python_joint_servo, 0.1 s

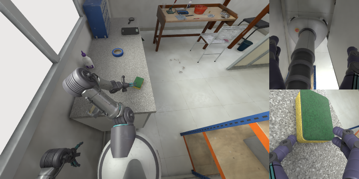R joints 144 17 -71 142 -90 -28 -147, -38 -448 47, -72 -44 -54, -70 39 61, 46, tips 0 -29 96, 8 29 96, -8 28 96. L joints 108 2 77 97 107 76 1, 272 -48 6, 0 0 -100, 0 -100 0, 83, tips 0 50 96, 8 -49 97, -8 -49 97. Torso joints 241. Camera -25 -68 595, -4 -52 -85, -100 8 0
right.servo_j([2.518, 0.292, -1.241, 2.479, -1.569, -0.483, -2.565])
right.gripper.move(0.046)
right.move_thumb(0.000, -0.029, 0.096)
right.move_index(0.008, 0.029, 0.096)
right.move_middle(-0.008, 0.028, 0.096)
left.servo_j([1.891, 0.041, 1.345, 1.700, 1.870, 1.330, 0.015])
left.gripper.move(0.083)
left.move_thumb(0.000, 0.050, 0.096)
left.move_index(0.008, -0.049, 0.097)
left.move_middle(-0.008, -0.049, 0.097)
torso.move(0.241)

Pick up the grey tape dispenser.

right.servo_j([2.562, 0.215, -1.225, 2.489, -1.446, -0.509, -2.685])
right.gripper.move(0.047)
right.move_middle(-0.008, 0.029, 0.096)
